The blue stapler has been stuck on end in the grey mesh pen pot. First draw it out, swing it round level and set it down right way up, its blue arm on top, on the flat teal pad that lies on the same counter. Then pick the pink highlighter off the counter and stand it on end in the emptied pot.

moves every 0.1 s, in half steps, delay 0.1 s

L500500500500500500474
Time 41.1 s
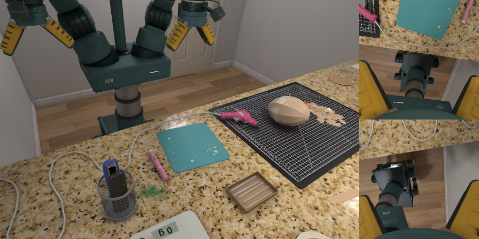C538 R417552381500600500414500449087e378476452 L508554408500600500414500449087e506483489

R473492503 L485510481493500496500
R431480506 L461526450482500490500
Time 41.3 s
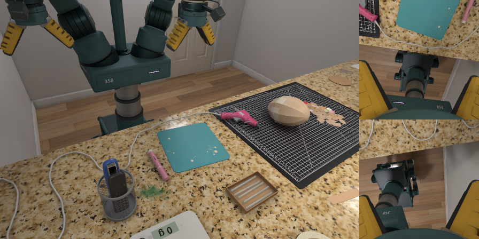C538 R416552381500600500414500449087e378476452 L508554408500600500414500449087e506483489

R396470509 L442538427475500486500
R387468510 L435542419472502483500
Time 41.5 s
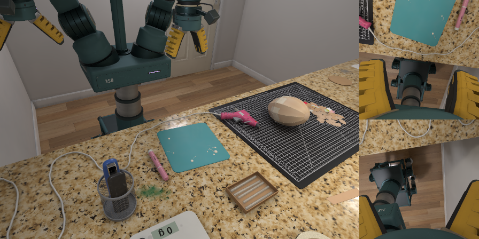C538 R408549382500600500414500449087e376476455 L503558401504600492414500449063e504483487

R391468508 L440542420472502483500
R393468510 L441544419471500485500
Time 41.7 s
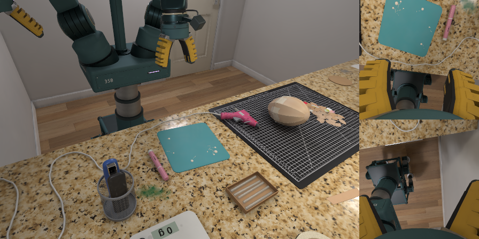C538 R396546383500600500414500449087e373475460 L497562393510598483413500450062e500485482

R418476508 L440542420471500485500
R459490504 L440540420471502485500
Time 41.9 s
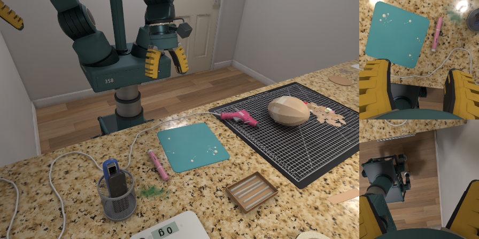C538 R385542384500600500414500449087e371475465 L491566385515595473414499450062e495487476

L440540420471502485500
L443542420472500483500
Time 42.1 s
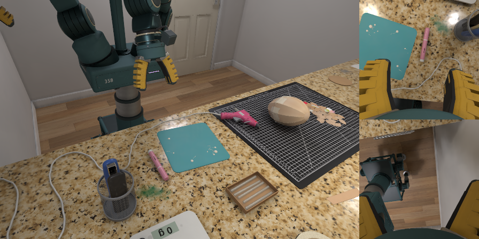C538 R382542385500600500414500449087e371475467 L484571377520591464413499451062e489489471

R503500500 L441540421472500483500
L438540419469502484500
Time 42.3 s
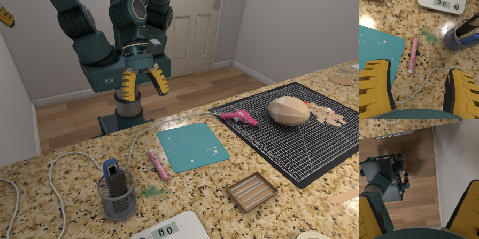C538 R383542385500600500414500449087e371475466 L479575369525586456413500450062e480493466

L438540419469502484500
L441540421471500485500
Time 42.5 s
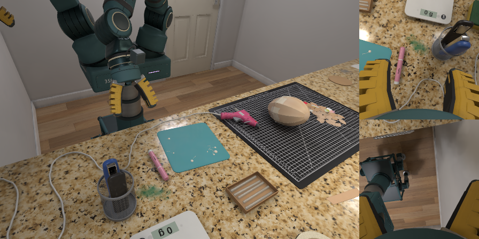C538 R383542385500600500414500449087e371475466 L472579360529579447413499451062e471498461

L440542420471500485500
L440540420472502483500
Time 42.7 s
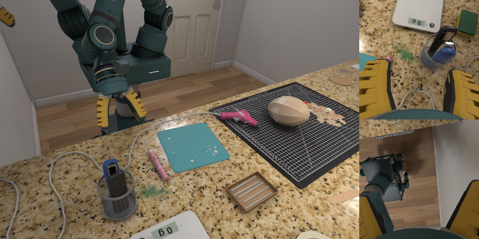C538 R383542385500600500414500449087e371475466 L466583352533572439413499451062e460505456

L452530439478502486500
L478514470
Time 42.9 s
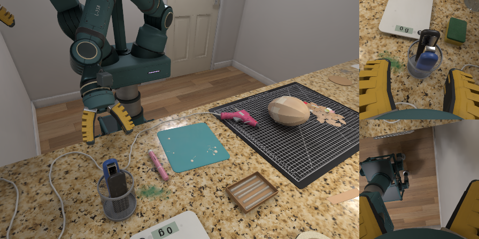C538 R383542385500600500414500449087e371475466 L460588344537565433412500452062e451515452

hold
L503498500497500500500
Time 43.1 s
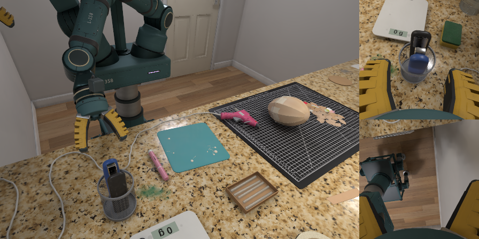C538 R383542385500600500414500449087e371475466 L458588342538562431413500452062e447520451

hold
hold
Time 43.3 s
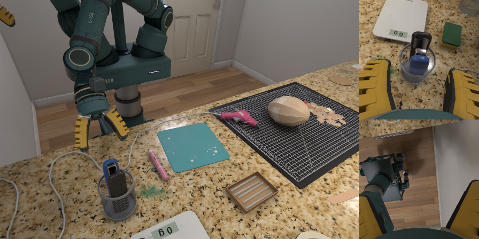C538 R383542385500600500414500449087e371475466 L458588342538561431412499452062e447520451

L501504496
L513522477500498500500
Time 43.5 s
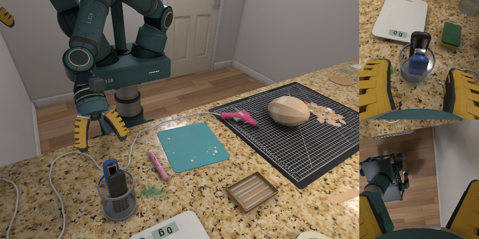C538 R383542385500600500414500449087e371475466 L458588342538561431412499452062e446520451

L524542455501496499500
L531550447501496499500
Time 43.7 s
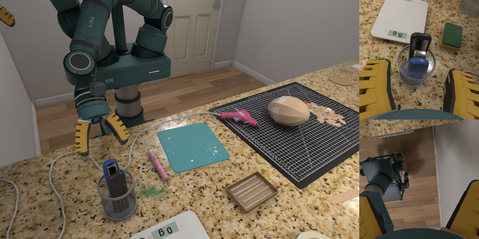C538 R383542385500600500414500449087e371475466 L460591339539561431413499451062e447522449

L527544452
L520534462500498500500
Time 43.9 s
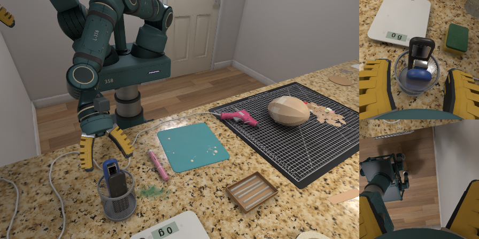C538 R383542384500600500414500449087e371475466 L463597334540562432414500449062e451530445

L517524472
L509514484
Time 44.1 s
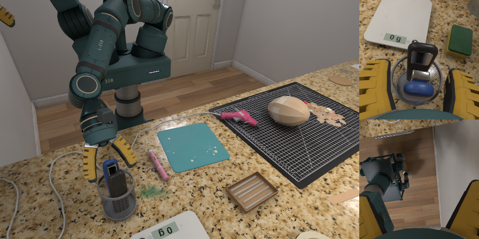C538 R383542385500600500414500449087e371475466 L465600330540562433414500449062e454538442

hold
hold
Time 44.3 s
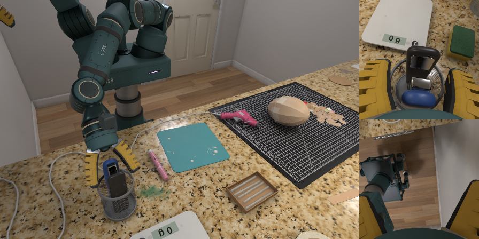C538 R383542385500600500414500449087e371475466 L466601329540562433414500449062e456541440

hold
L501500499500500500460
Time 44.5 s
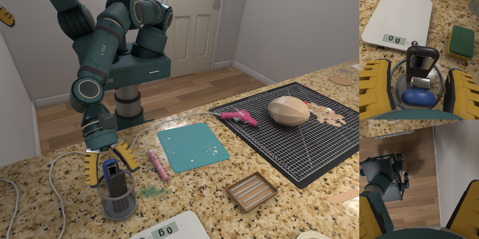C538 R383542385500600500414500449087e371475466 L466601329540562432414500449062e456541440

L501502499500500500460
L500502500500500500460
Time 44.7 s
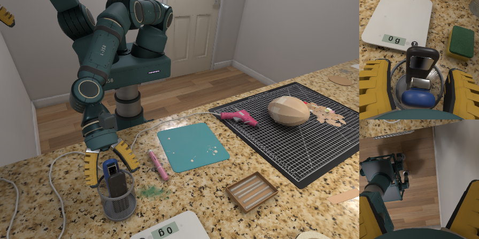C538 R383542385500600500414500449087e371475466 L466601329540562432414500449062e456541440

hold
L500500500500500500460
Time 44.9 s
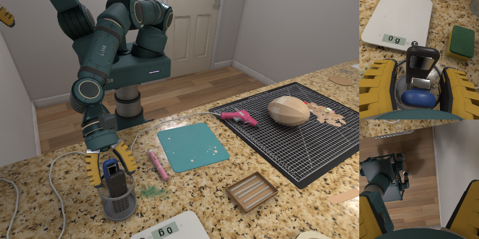C538 R383542385500600500414500449087e371475466 L466601329540562432414500449040e456542440

L500500500500500500473
hold
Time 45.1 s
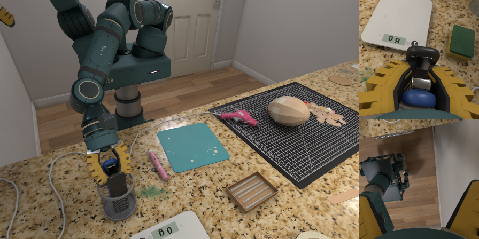C538 R383542385500600500414500449087e371475466 L466601329540562432414500449019e456542440

hold
L500492500
L500462500
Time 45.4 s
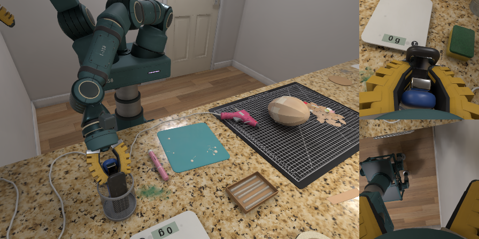C538 R383542385500600500414500449087e371475466 L466601329540562432414500449019e456542440

L500428500
L500406500
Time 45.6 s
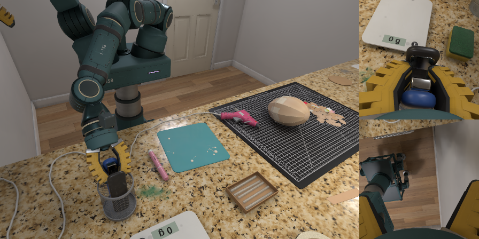C538 R383542385500600500414500449087e371475466 L466599329540562432414500449019e456540441

L499406501
L499408499
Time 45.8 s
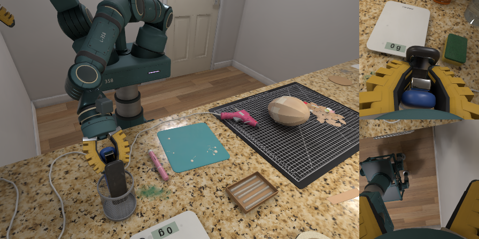C538 R383542385500600500414500449087e371475466 L466589329540562432414500449019e457535442

L499416499
L500446500
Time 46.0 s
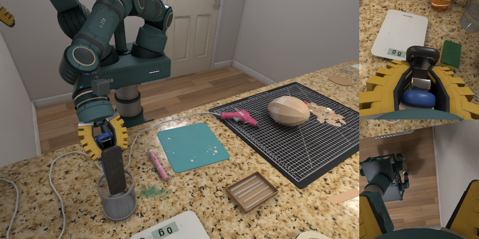C538 R383542385500600500414500449087e371475466 L466580329540562432414500449019e458530443

hold
hold
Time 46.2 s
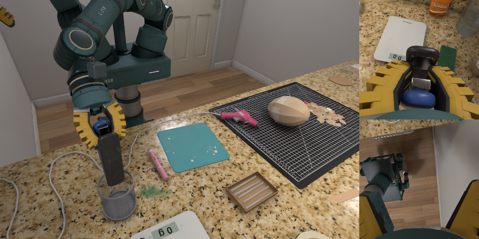C538 R383542385500600500414500449087e371475466 L466573329540562432414500449019e459528444

hold
L511500515513508498500
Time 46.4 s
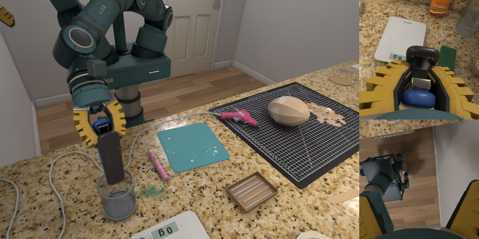C538 R383542385500600500414500449087e371475466 L466573328540562432414500449019e459528444

L523502531525518496500
L532502539532522497500
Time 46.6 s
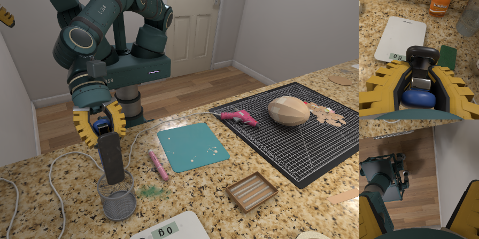C538 R383542385500600500414500449087e371475466 L466573329540563434413502451019e460527444

L529506539532522497500
L529508539534522495500
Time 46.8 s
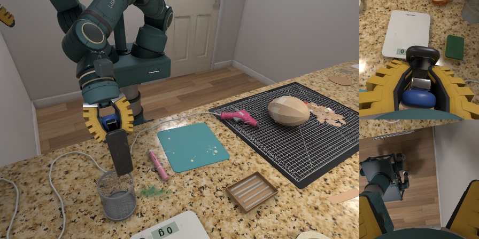C538 R383542385500600500414500449087e371475466 L470573333535570438409509458019e465522445

L528510538534522495500
L531512538532520497500
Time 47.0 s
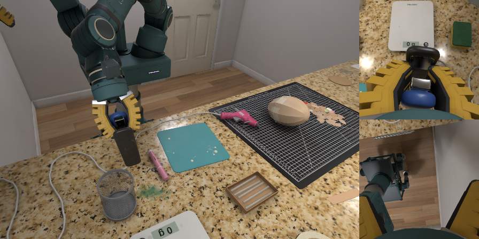C538 R383542385500600500414500449087e371475466 L472574337532576444407515467019e469518446

L531516538532520497500
L529518536534522495500
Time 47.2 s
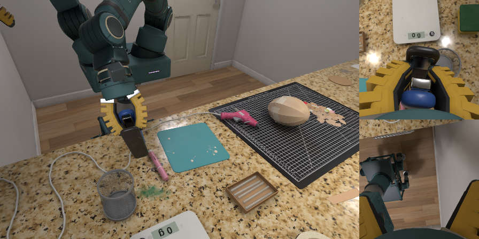C538 R383542385500600500414500449087e371475466 L476576341529582451405520476019e474517447

L528520538534522495500
L529520536534522495500
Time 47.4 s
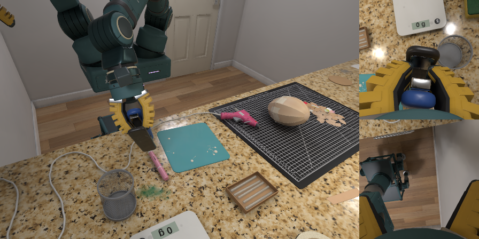C538 R383542385500600500414500449087e371475466 L479578345527587459404524487019e478517447

L531522538534520495500
L529526539534520495500
